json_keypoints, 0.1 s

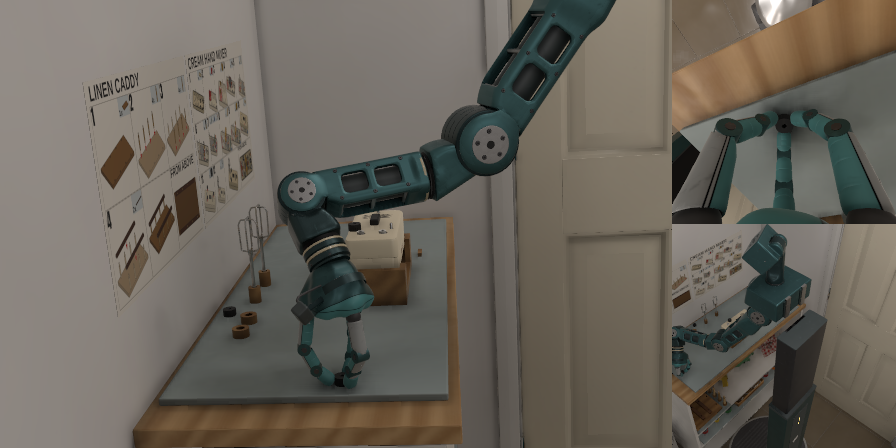R 472 195 28, 0 0 -100, 64 -77 0, 18, tips 0 -18 154, 16 9 153, -15 9 153. Base. Camera 311 1291 527, 13 -96 -25, -99 -12 -8
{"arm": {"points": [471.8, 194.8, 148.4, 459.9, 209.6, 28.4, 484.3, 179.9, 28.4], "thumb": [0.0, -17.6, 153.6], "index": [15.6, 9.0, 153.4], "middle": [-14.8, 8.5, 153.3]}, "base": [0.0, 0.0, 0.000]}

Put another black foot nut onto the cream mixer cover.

{"arm": {"points": [472.1, 193.9, 154.3, 466.3, 202.6, 34.3, 480.6, 185.6, 34.4], "thumb": [0.0, -9.6, 149.6], "index": [6.6, 4.0, 148.5], "middle": [-4.8, 2.5, 148.3]}, "base": [0.1, 0.0, -0.001]}
